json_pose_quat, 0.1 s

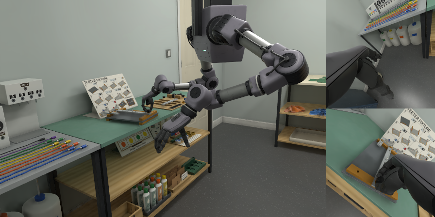R 335 -391 73, 0 1 -100, 81 -59 0, 16, tips 14 31 124, 22 61 125, 5 63 125, -12 42 57, -27 39 52. L 320 391 133, 0 0 -100, -100 0 0, 96, tips 15 12 123, 26 -105 124, 5 -106 125, -16 -106 122, -40 -102 103. Base. Camera 496 1330 541, -15 -96 -26, -99 16 -4
{"right": {"position": [0.335, -0.391, 0.073], "rotation": [0.005, -0.891, -0.455, -0.004], "gripper": 0.016, "thumb": [0.014, 0.031, 0.124], "index": [0.022, 0.061, 0.125], "middle": [0.005, 0.063, 0.125], "ring": [-0.012, 0.042, 0.057], "little": [-0.027, 0.039, 0.052]}, "left": {"position": [0.320, 0.391, 0.133], "rotation": [0.001, -0.707, 0.707, 0.001], "gripper": 0.096, "thumb": [0.015, 0.012, 0.123], "index": [0.026, -0.105, 0.124], "middle": [0.005, -0.106, 0.125], "ring": [-0.016, -0.106, 0.122], "little": [-0.040, -0.102, 0.103]}, "base": [0.000, 0.000, 0.000]}

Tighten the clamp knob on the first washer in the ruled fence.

{"right": {"position": [0.335, -0.393, 0.073], "rotation": [0.001, -0.975, -0.224, 0.002], "gripper": 0.001, "thumb": [0.018, 0.052, 0.116], "index": [0.021, 0.050, 0.121], "middle": [0.005, 0.052, 0.120]}, "left": {"position": [0.320, 0.390, 0.133], "rotation": [0.000, -0.707, 0.707, 0.000]}}
